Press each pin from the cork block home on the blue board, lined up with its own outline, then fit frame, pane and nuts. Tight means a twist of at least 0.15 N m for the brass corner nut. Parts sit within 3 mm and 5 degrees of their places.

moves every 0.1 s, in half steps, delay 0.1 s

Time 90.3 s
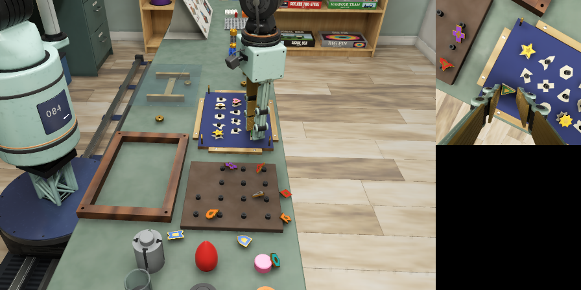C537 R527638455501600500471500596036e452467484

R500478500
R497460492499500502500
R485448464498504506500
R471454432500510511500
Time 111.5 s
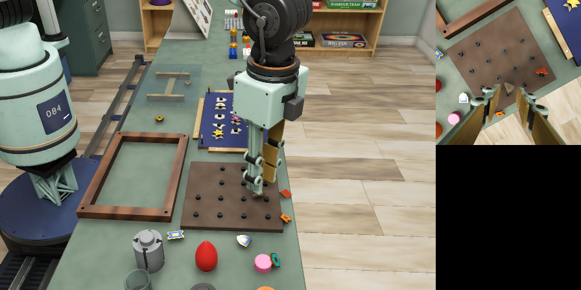C537 R525629394500600499566501575037e446478452

hold
R500500500500500500500
hold
R500508500
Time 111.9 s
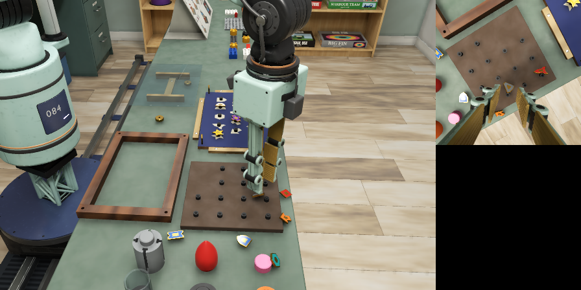C537 R525629394500600499566501575037e446478453

R500522500500502500500
R501532498500504500500
R501534498
R500530500
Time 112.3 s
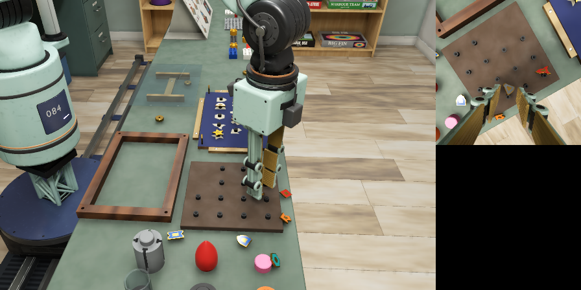C537 R525635394500600499568501574037e448481451

R500522500
R500512500500500500500
hold
hold
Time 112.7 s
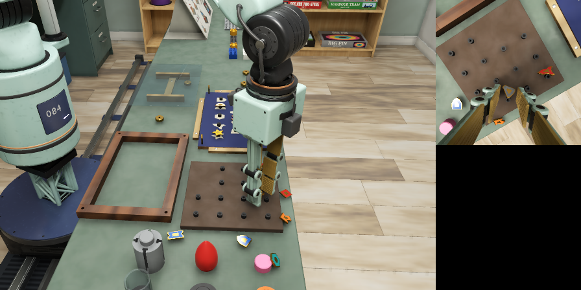C537 R525638394500600499568501574037e449483450

R500500500500500500488
hold
hold
hold
hold
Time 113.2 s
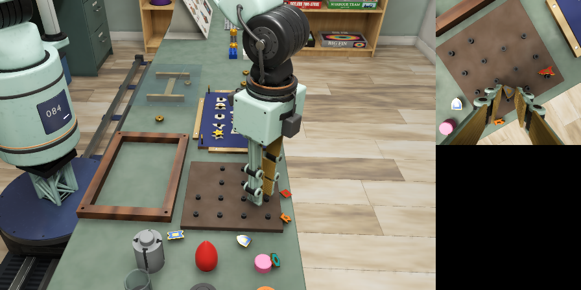C537 R525639394500600499568501574029e449483450

hold
R500498500500500500495
R500492500
R500484500
R500474500
R500466500
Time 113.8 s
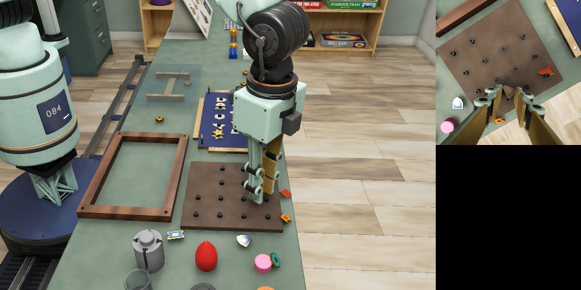C537 R525636394500600499568501574028e448481451

R500468500
R500478500
R500490500
hold
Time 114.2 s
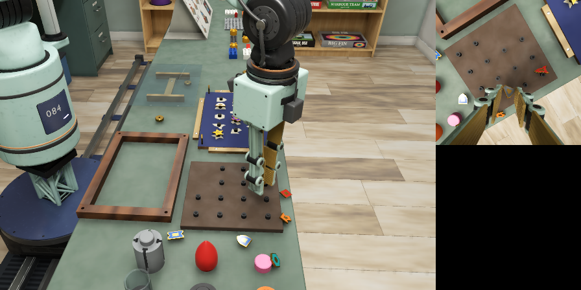C537 R525630394500600499568501574028e446479452

hold
hold
R494482500
R481466494
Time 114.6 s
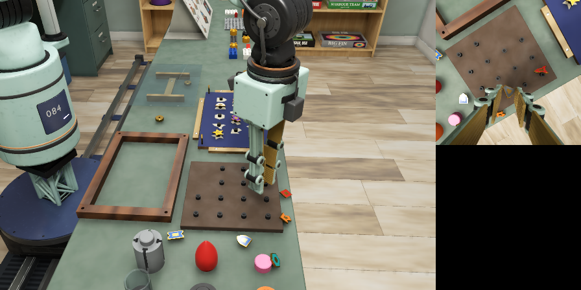C537 R525629394500600499568501574028e445478452

R447466487
R413484480
R390494473
R378496470
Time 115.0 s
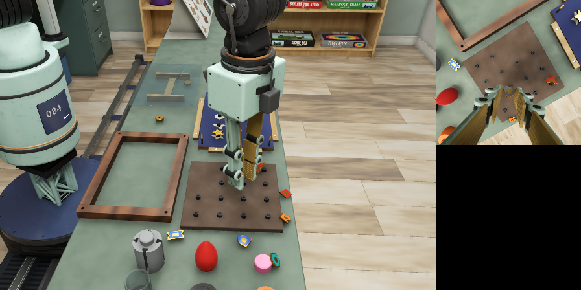C537 R508624390501600499567500574028e434468451

R376498470
R378500472
R391508476
R411518479
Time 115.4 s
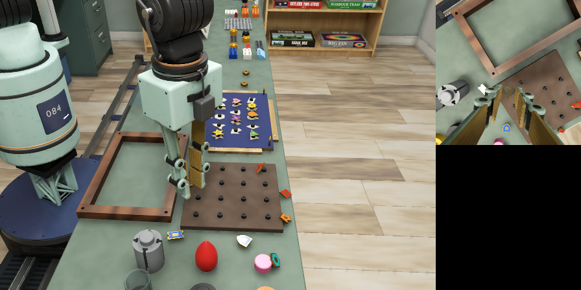C537 R482625384502600499568499574028e420460447

R447530487
R479532494
R496522499
hold
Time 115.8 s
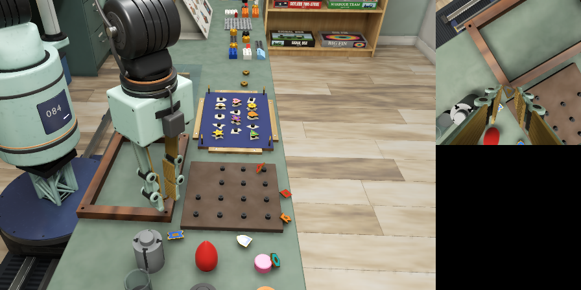C537 R474630382500600500568500574028e418462444

hold
hold
R503510499
R501520498
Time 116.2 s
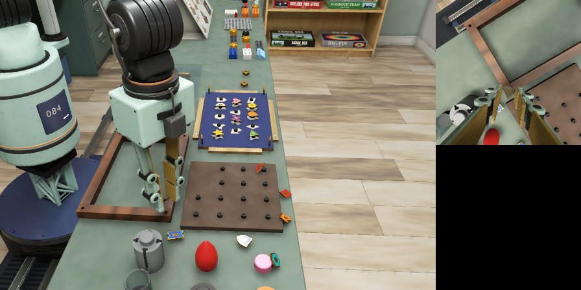C537 R475631382500600499568501574028e419462443

R501524498
R500518500
R500514500
R500510500
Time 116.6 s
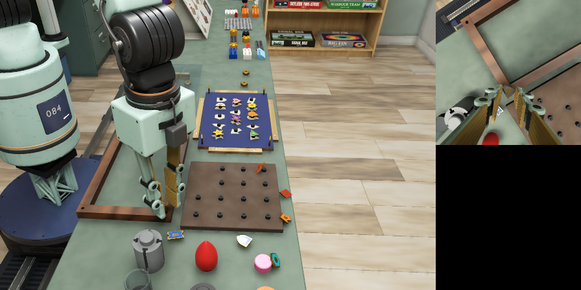C537 R475635382500600499568501574028e420464442

R500506500
R500502500500500500513
hold
hold
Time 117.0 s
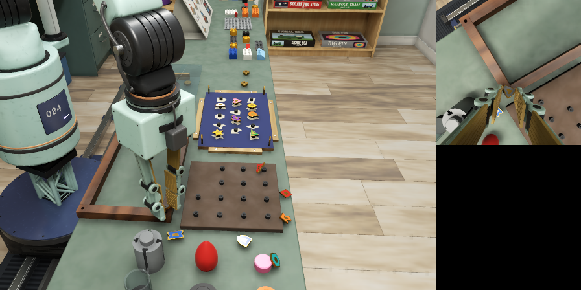C537 R475636382500600499568501574031e421465442

hold
hold
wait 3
R500496500
R500488500
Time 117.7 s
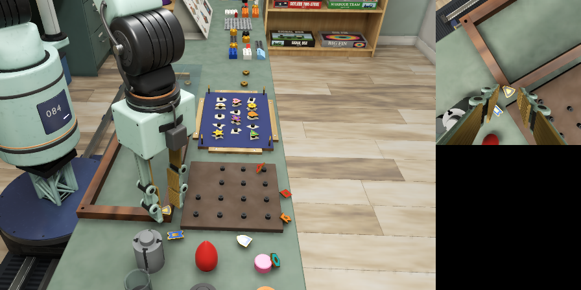C537 R475636382500600499568501574042e421465442

R500476500
R500466500500502500500
R500470500500516500500
R498480499500532500495
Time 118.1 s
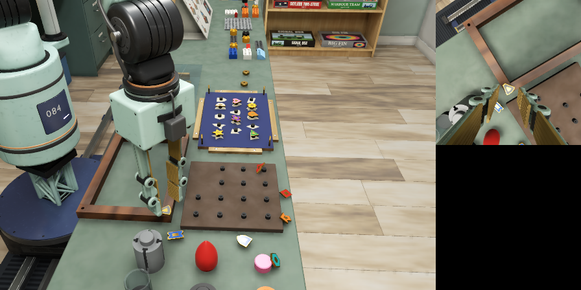C537 R475630382500600499571501570042e418461444

R498492499503548499500
R498494499503562499500
R498496499500566500500
R498496499500562500500
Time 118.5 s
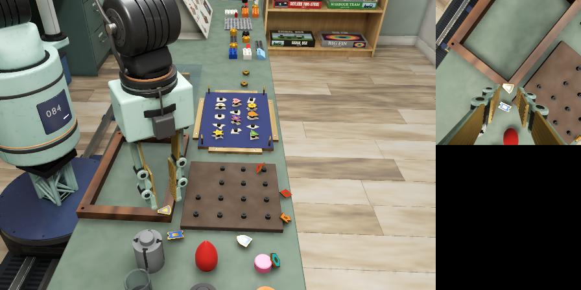C537 R474628381500600500594500534037e417461444

R498498499500538500500
hold
hold
R500500500500500500500
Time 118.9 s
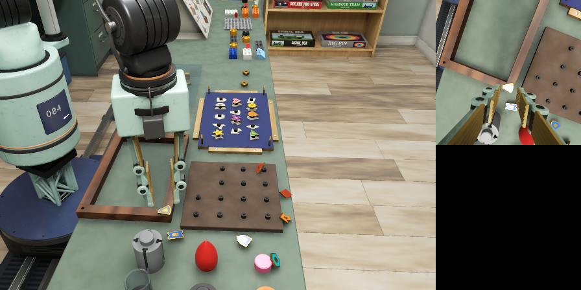C537 R474628381500600500599500517037e417460444

hold
hold
R497514501
R497528503
R499536502502500501500
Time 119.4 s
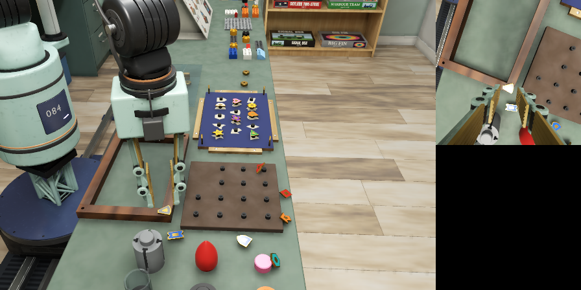C537 R474631382500600500599500517037e418462443

R500532500
R501524498
R500516500
R500508500
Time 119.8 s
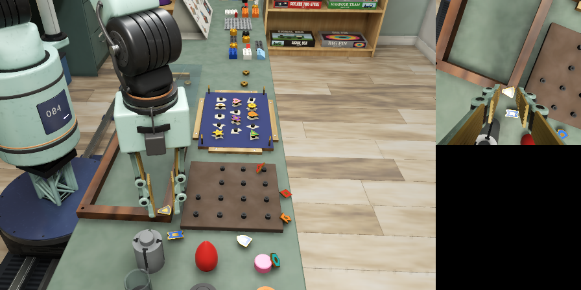C537 R474636382500600501599500517037e420465441

hold
hold
R500500500500502500463
hold
hold
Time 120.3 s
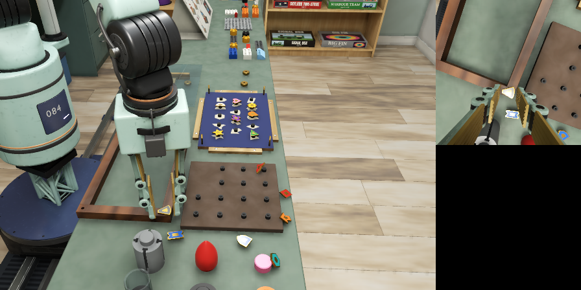C537 R474637382500600501599500516029e420465441

hold
hold
hold
R500496500
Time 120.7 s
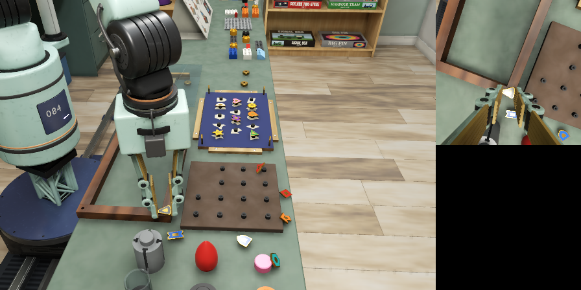C537 R474637382500600501599500516026e420465441

R500490500
R500480500
R500468500
R500466500
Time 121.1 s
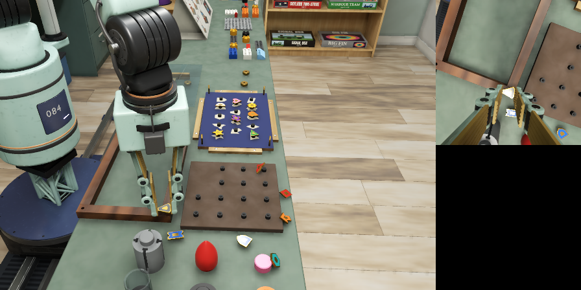C537 R474634382500600500599500516026e419463442

R500472500
R500484500
R500492500
hold
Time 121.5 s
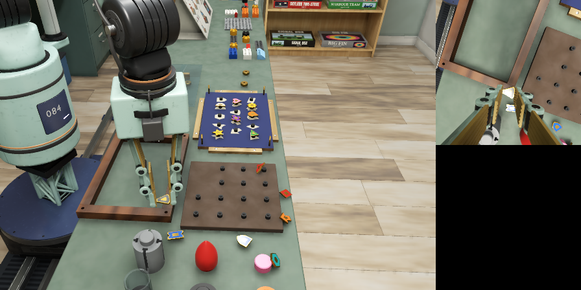C537 R474628382500600500599500516026e417461444

hold
R507494516
R514488536
R526488564498502499500
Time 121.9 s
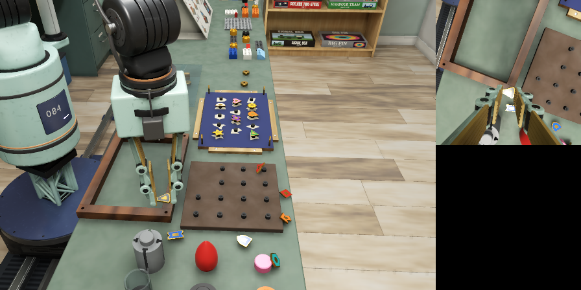C537 R475627384500600501599500516026e418459446

R536494588500504500500
R543498608501506503500
R549500615502506501500
R550500617503506499500
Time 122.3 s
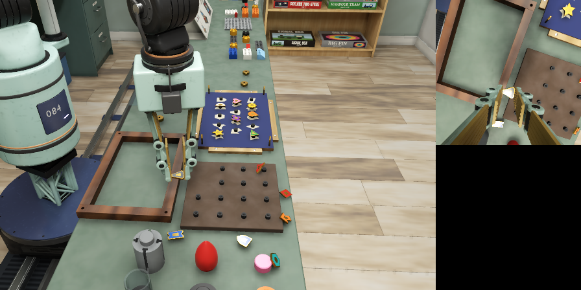C537 R483626404499600499599501512026e423455460

R547498618504508500500
R547500618504508500500
R549500619504508500500
R549500619504510500500
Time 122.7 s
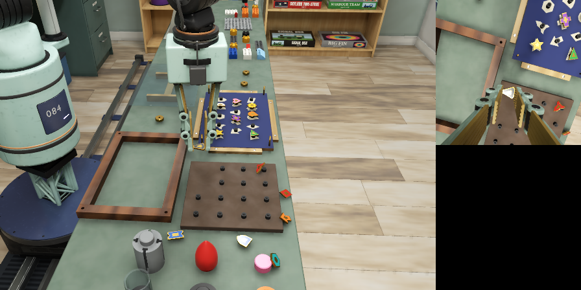C537 R493626430499600498600501507026e430452475

R550500617504510500500
R547500618505508498500
R547500618505506498500
R549500619505508498500
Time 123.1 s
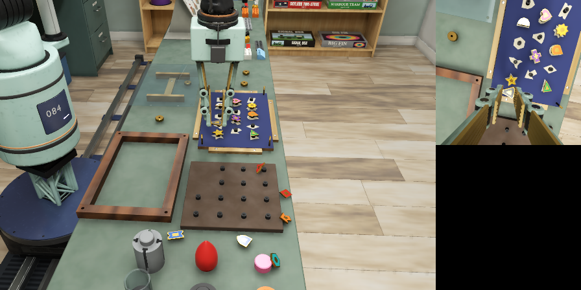C537 R503626456499600498600501500026e436451489

R550502617504508500500
R544510604
R537520586503504499500
R521528549
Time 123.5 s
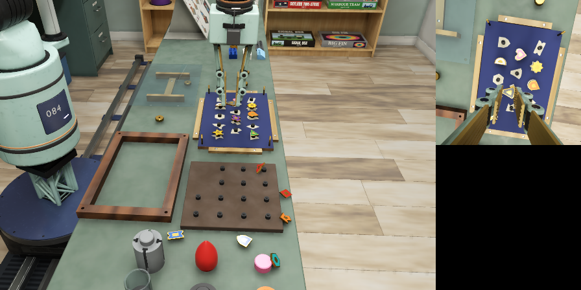C537 R513628480498600498600502496026e442453502

R510530519
R502520501505500498500
hold
hold
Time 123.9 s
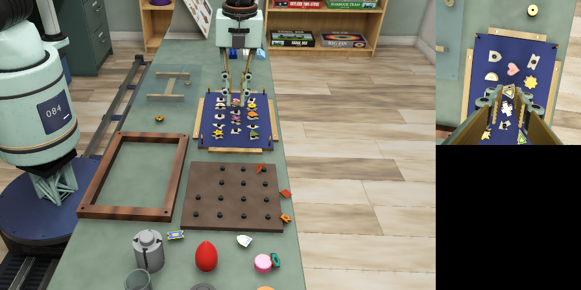C537 R515633485499600500600501494026e445455502

hold
R500510500
R500520500
R502520501499500497500
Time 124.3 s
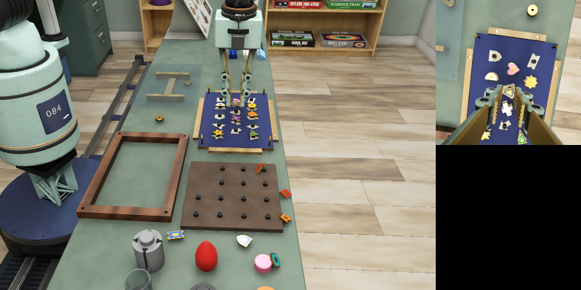C537 R515634485499600500600501494026e446456502

R500514500
R500512500
R500516500
R500520500
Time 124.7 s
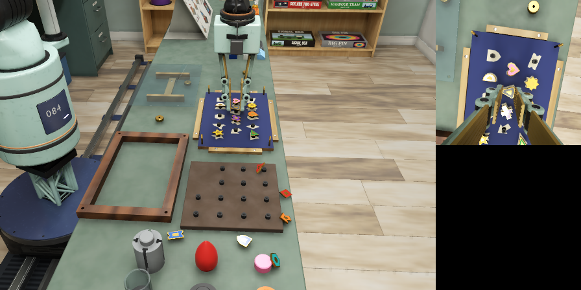C537 R515636485500600500600499494026e447456502

R500524500
hold
R500502500
R500500500
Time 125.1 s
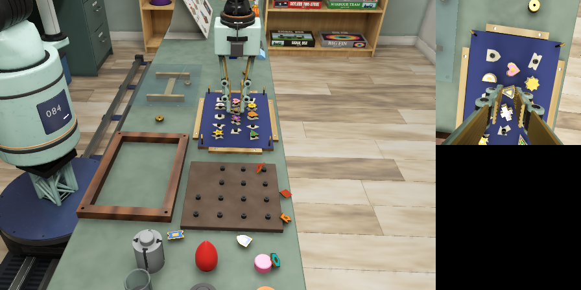C537 R515637485500600500600500494025e447457502

hold
hold
hold
R500504500
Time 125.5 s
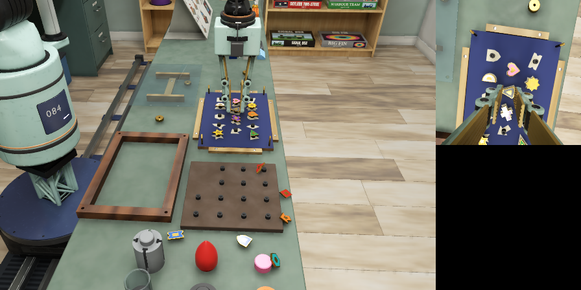C537 R515637485500600500600500494025e447457502

R500508500
hold
hold
R500506500
R500502500500500500510
R500502500500500500508
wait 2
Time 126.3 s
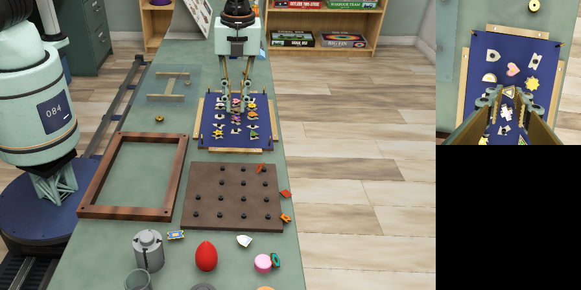C537 R515637485500600500600500494036e447457502

R500500500
R501480498
R502460490500496500500
R508452460500478500500
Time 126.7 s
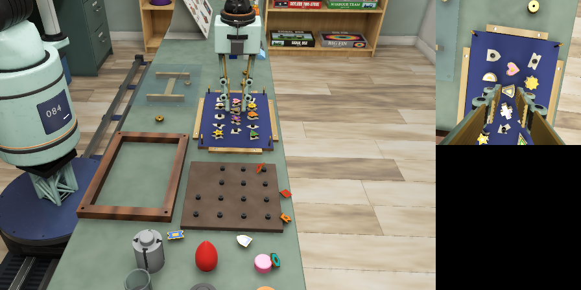C537 R515633484500600500600500496034e445455502

R515458426500458500511
R517476405502444501500
R516492401500438500500
R519504400498434499500
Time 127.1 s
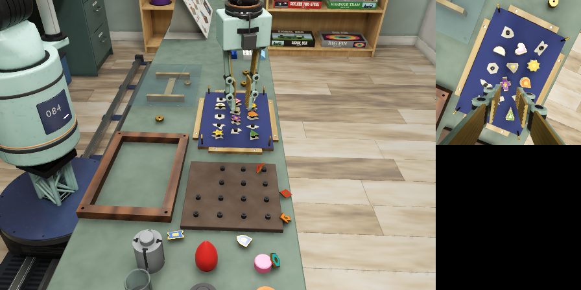C537 R519627465500600501594499534044e443456492

R517502403498430499500
R517502403497430501500
R517502405496432499500
R518502402496432499500
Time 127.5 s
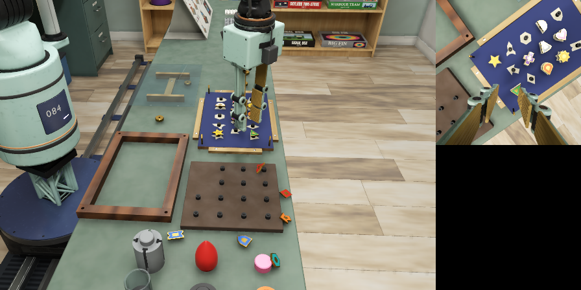C537 R523627445500600502564499577045e445462480

R518500397496432499500
R520502398496438499500
R517506405496448499500
R513512430496468499500
